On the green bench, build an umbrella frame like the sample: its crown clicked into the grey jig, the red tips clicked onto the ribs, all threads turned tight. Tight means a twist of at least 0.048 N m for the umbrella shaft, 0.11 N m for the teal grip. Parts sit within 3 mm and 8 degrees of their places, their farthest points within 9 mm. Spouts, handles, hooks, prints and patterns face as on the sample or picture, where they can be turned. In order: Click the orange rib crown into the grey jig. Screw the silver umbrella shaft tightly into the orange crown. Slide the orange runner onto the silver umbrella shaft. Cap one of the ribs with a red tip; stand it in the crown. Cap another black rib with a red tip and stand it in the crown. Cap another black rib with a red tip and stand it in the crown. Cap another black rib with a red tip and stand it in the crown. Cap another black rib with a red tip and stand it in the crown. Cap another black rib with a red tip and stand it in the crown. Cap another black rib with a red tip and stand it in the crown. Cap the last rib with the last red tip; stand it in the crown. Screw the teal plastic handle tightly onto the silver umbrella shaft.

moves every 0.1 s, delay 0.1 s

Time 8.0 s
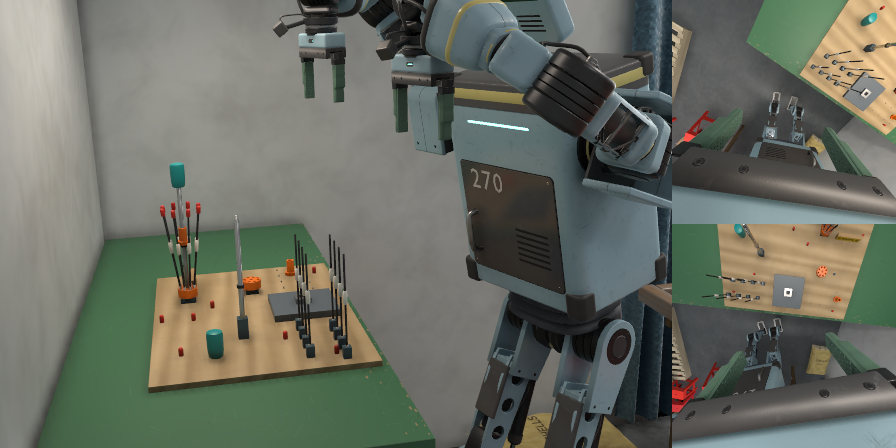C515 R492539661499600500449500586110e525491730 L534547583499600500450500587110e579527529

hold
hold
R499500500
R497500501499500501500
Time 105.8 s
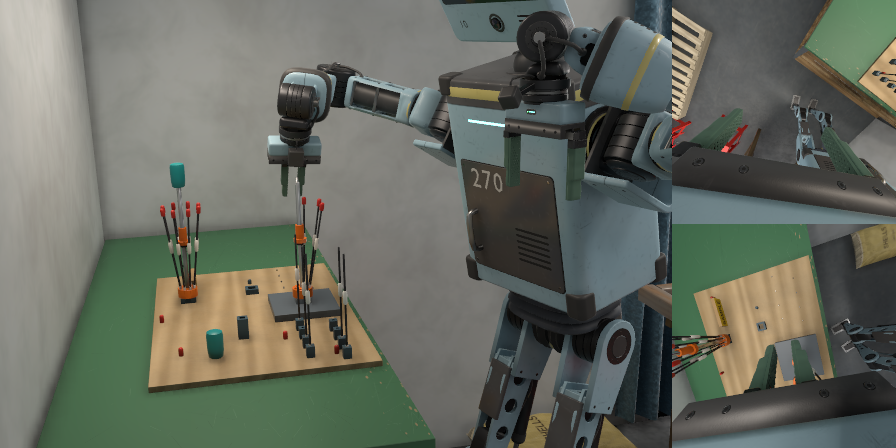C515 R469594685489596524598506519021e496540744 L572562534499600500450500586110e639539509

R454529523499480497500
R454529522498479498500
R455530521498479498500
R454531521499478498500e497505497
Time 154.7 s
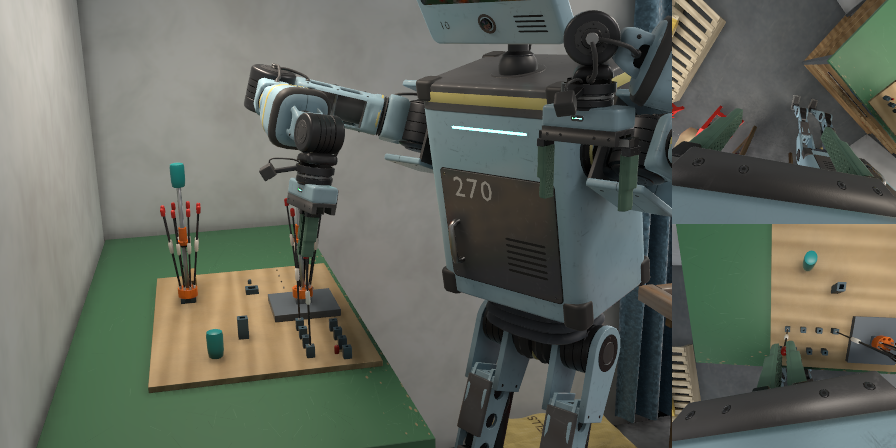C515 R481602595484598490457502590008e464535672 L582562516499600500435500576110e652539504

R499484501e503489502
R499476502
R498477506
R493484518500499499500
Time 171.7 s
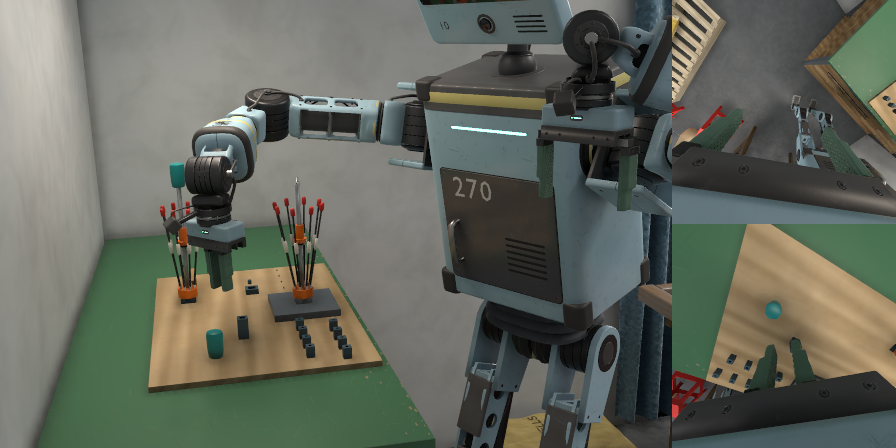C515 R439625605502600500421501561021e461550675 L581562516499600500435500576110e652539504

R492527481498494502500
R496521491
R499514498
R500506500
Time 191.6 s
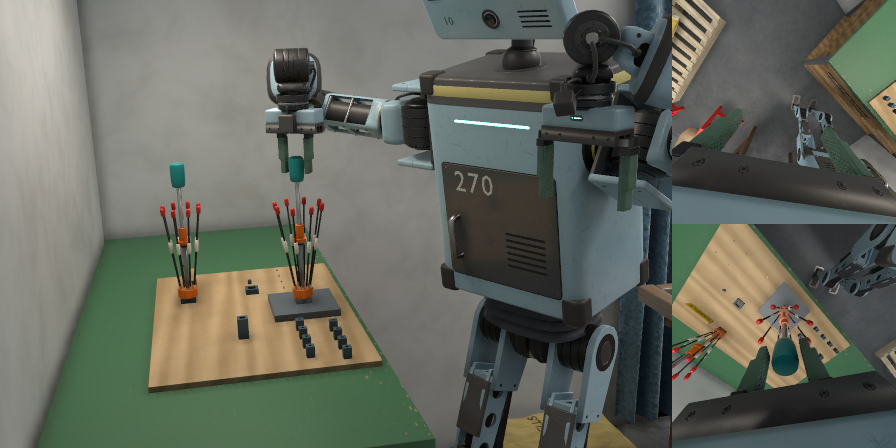C515 R476576661500600498597499474042e482552732 L581562516499600500435500576110e653537505

R499500500500444500500
R499500500500445500500
R499500499500445500500e499497500
R500500499500444500500
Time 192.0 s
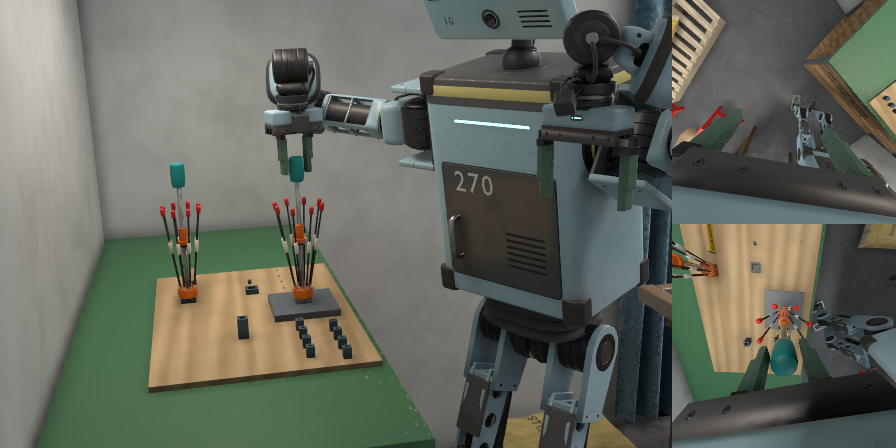C515 R476576661501600499578500562042e482552732 L581562516499600500435500576110e653537505

R500500499500444500500
R500500499500445500500
R500500499500445500500
R500500500500444500500
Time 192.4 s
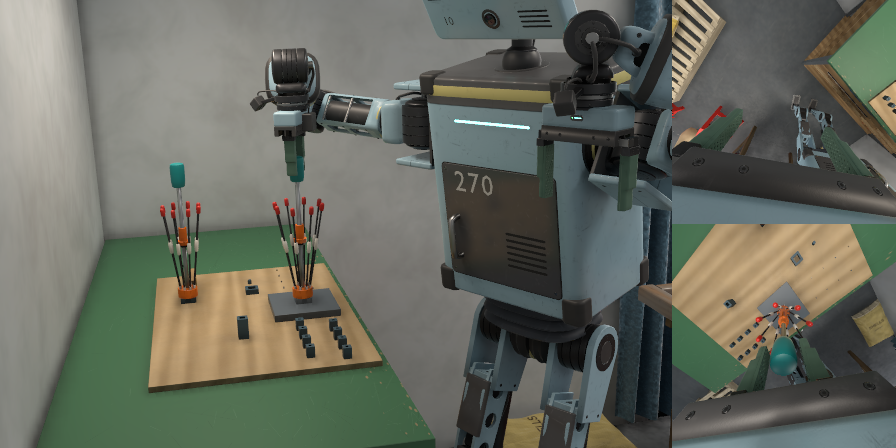C515 R476576661501600499507501600042e481552732 L581562516499600500435500576110e653537505

R500500500500444500500
R501500499500444500500
R501500499500448500500
R500500500500467500500
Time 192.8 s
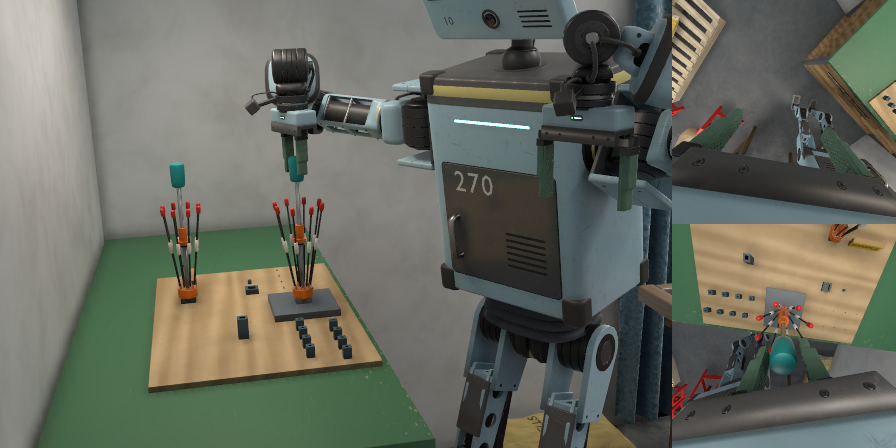C515 R476576661501600499438501579042e481552731 L581562516499600500435500576110e653537505

R500500500
hold
hold
R500500500500500500486
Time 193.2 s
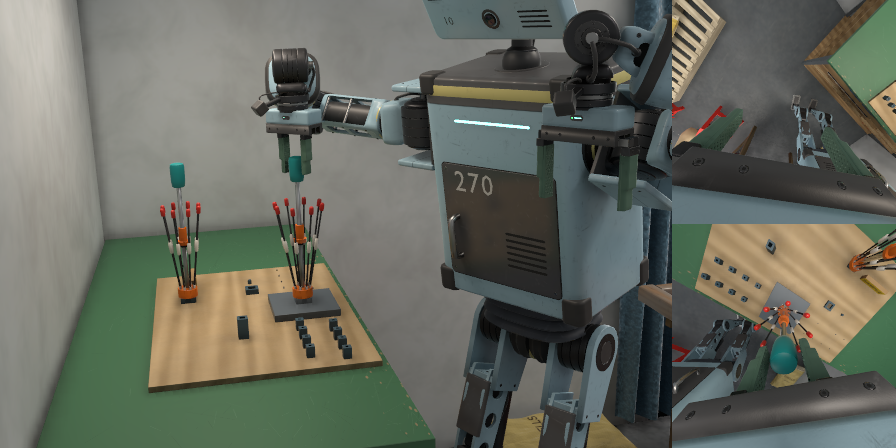C515 R476576661501600499418501557042e481552731 L581562516499600500435500576110e653537505

hold
hold
hold
R500500500500512500500
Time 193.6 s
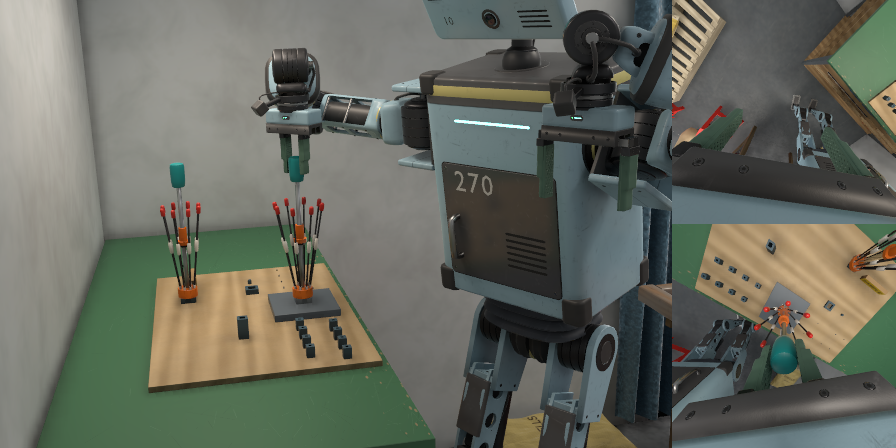C515 R476576661501600499418501557031e481552731 L581562516499600500435500576110e653537505

R500500500500535500496
R499500501500550500500
R499500501500555500500
R499500501500556500500
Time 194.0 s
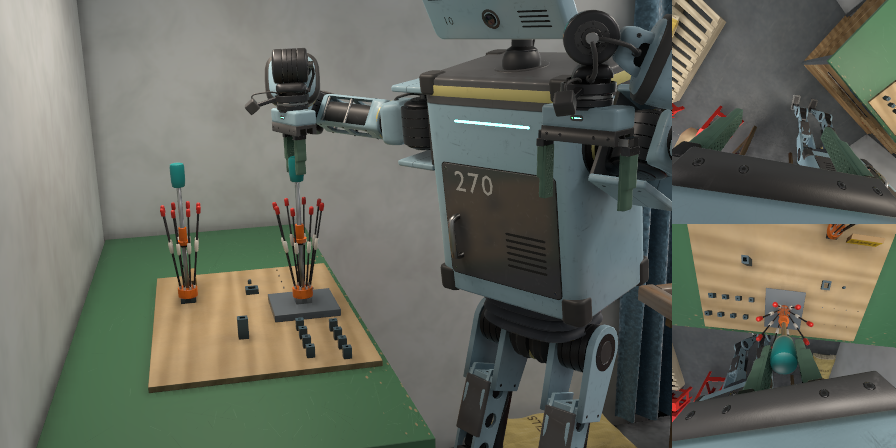C515 R476576661501600499469501595031e481553731 L581562516499600500435500576110e653537505

R500500501500556500500
R500500501500556500500
R500500501500555500500
R500500502500556500500
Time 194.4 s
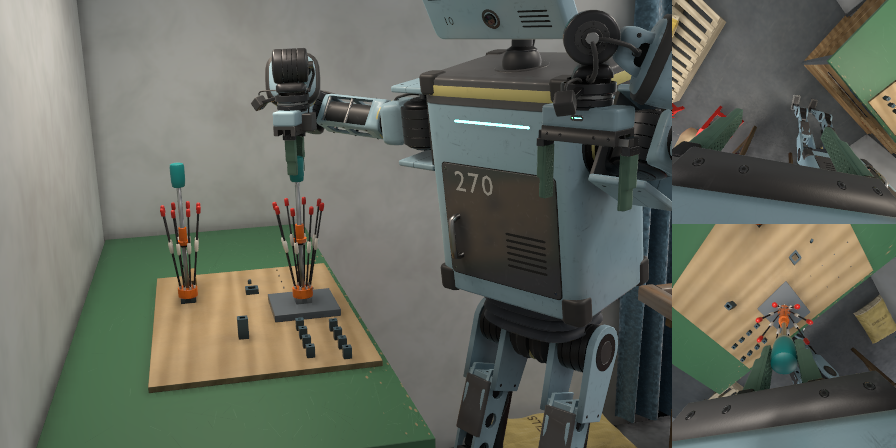C515 R476576661501600498540501592031e481553732 L581562516499600500435500576110e653537505

R500500502500556500500
R500500502500556500500
R500501501501556500500e501497503
R501501501500556500500
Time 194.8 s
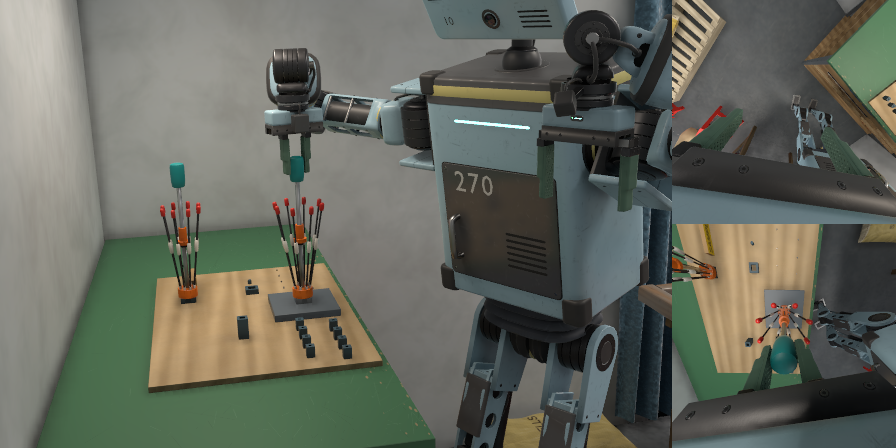C515 R476576661500600498598500522031e482552732 L581562516499600500435500576110e653537505

R501501502500555500500
R501501502500555499500
R501501501500555499500
R501501501500556499500
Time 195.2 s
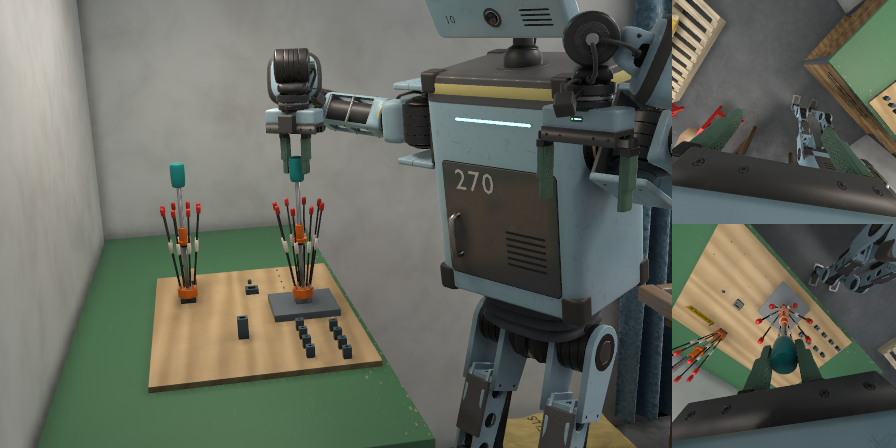C515 R476576661500600498587499451031e483552733 L581562516499600500435500576110e653537505

R501501501500556499500
R501501500500555499500
R502501500500556499500
R501501500500556499500
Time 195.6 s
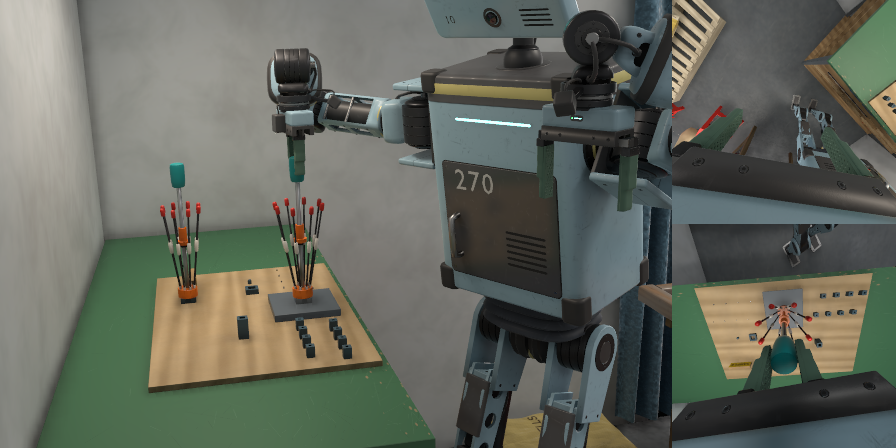C515 R476577661500600499513499401031e482552732 L581562516499600500435500576110e653537505

R501501500500556500500
R501501500500555500500
R501501500500555499500
R500501500500555499500
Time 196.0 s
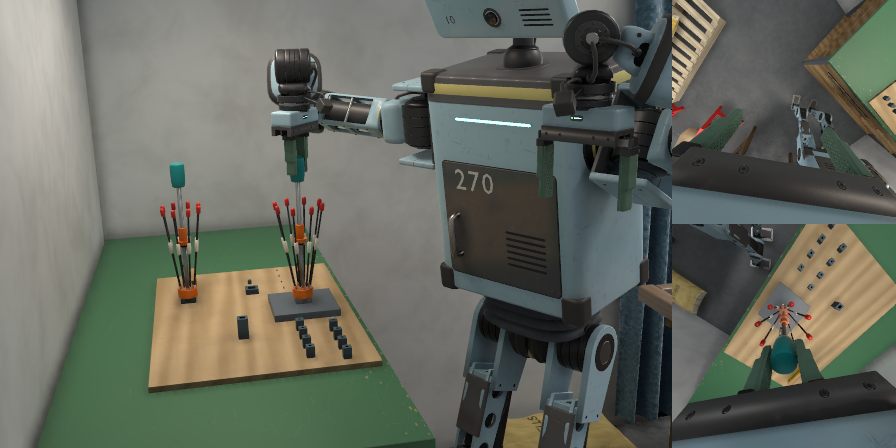C515 R476577661500600499443499418031e482552732 L581562516499600500435500576110e653537505

R500501500500556500500
R500501500500543500500
R500501500500521500500
hold
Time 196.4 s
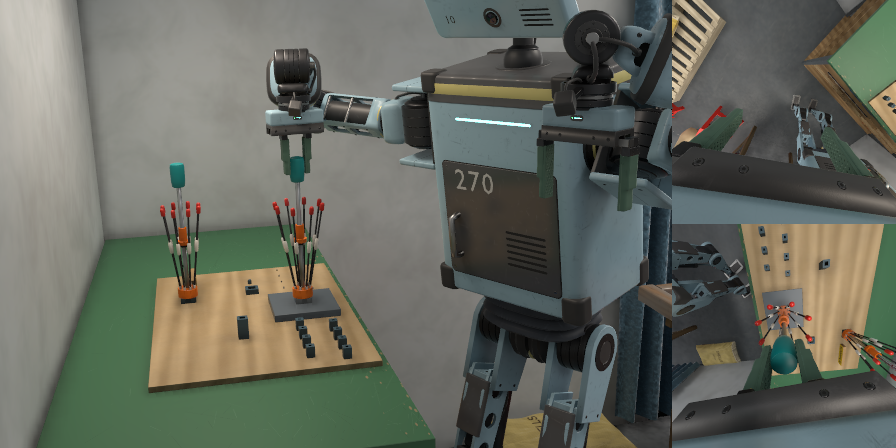C515 R476577661500600499404500473031e481552731 L581562516499600500435500576110e653537505

hold
R500501500500499500510
hold
hold
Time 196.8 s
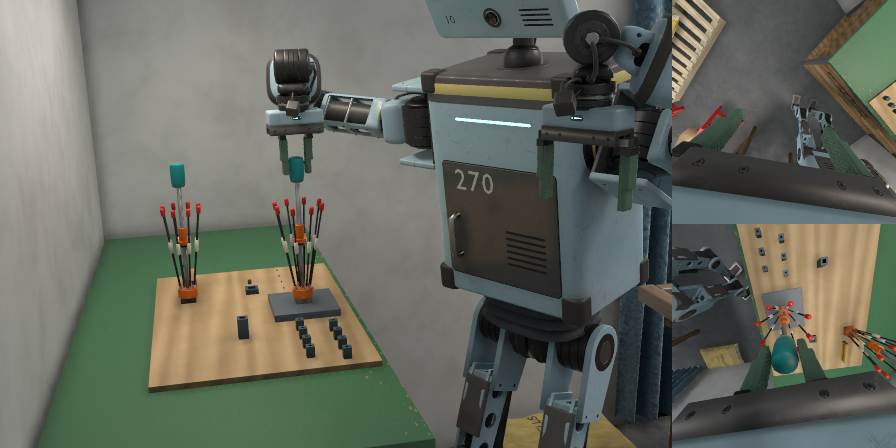C515 R476577661500600499403500474041e481552731 L581562516499600500435500576110e653537505

R501500500500500500500
R501500500500496500500
R500499500500477500500
R500500500500457500500
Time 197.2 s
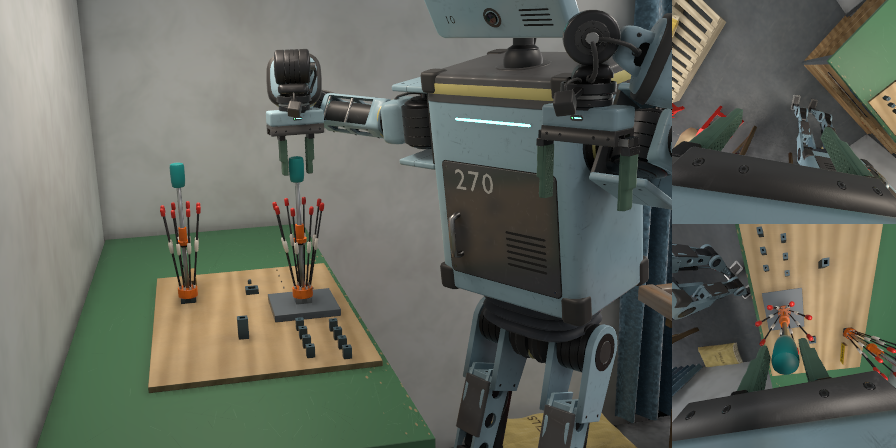C515 R476577661500600499408500460041e481552731 L581562516499600500435500576110e653537505

R501500500500448500500
R501500501500446500500
R500500501500445500500
R500500501500446500500
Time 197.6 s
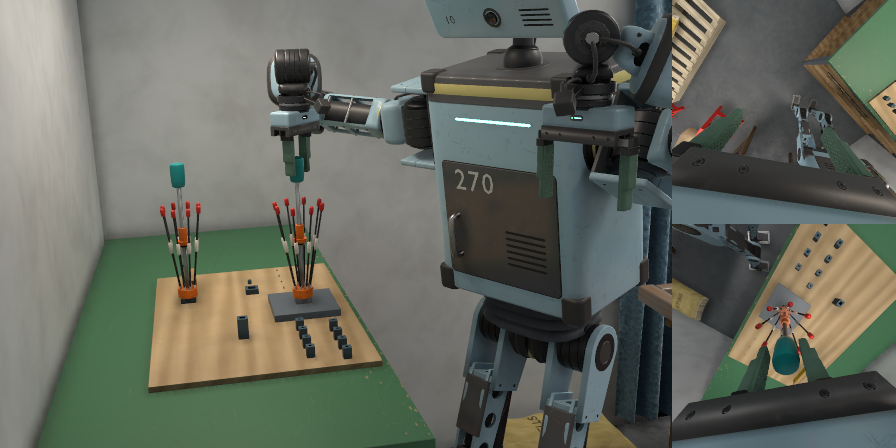C515 R476577661500600499455499411041e482552732 L581562516499600500435500576110e653537505

R500500501500446501500
R500500501500445501500
R499500500500445500500
R499500500500446500500
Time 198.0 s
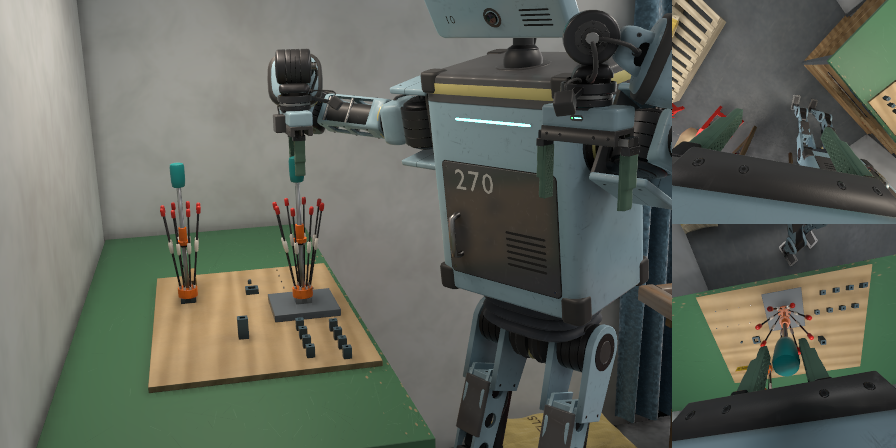C515 R476577661500600499543499410041e482553732 L581562516499600500435500576110e653537505

R499500501500446500500
R500500501500445500500
R500500500500446500500
R499500500500446500500
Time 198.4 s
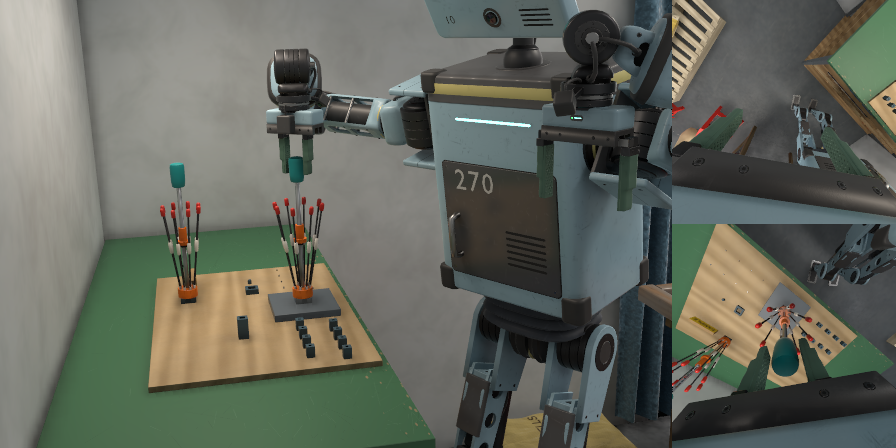C515 R476577661500600498595500469041e482553732 L581562516499600500435500576110e653537505

R499500500500445500500
R499500500500445500500
R499500499500446500500e500496501
R499500499500449500500
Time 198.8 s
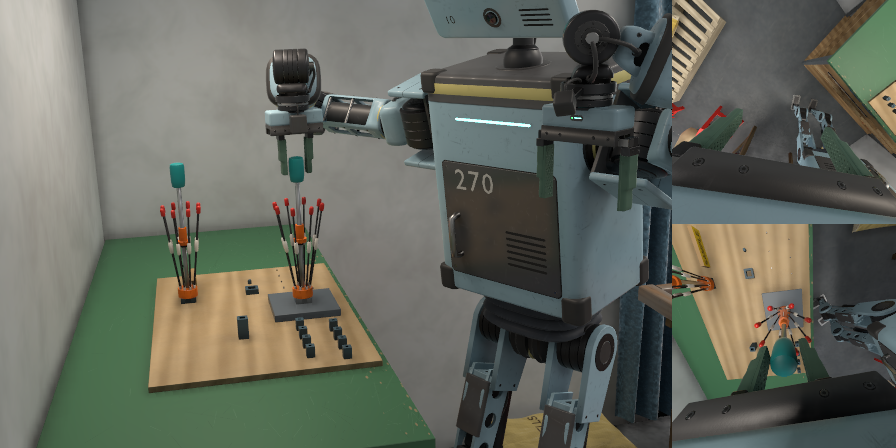C515 R476577661501600499588500548041e482553732 L581562516499600500435500576110e653537505

R500500500499467500500
hold
R500500500500498500500
hold
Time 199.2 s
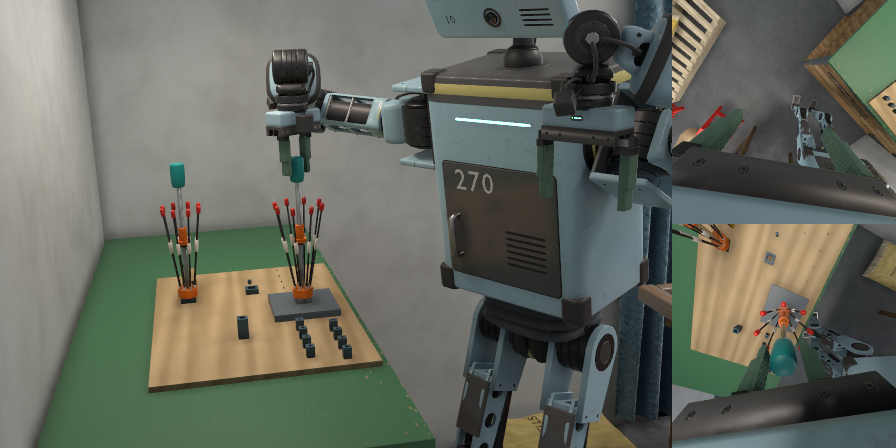C515 R476577661501600498570501571041e482552733 L581562516499600500435500576110e653537505

hold
R500500500500501500487
hold
hold
